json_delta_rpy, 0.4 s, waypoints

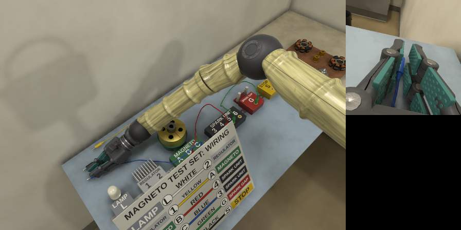R 863 92 810, 18 91 -38, 98 -20 0, 11. Camera 371 102 1626, 45 -38 -81, -71 -70 -7

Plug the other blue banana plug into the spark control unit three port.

{"arm": {"position": {"x": 0.2, "y": -0.4, "z": 4.7}, "grip": 0.05}}
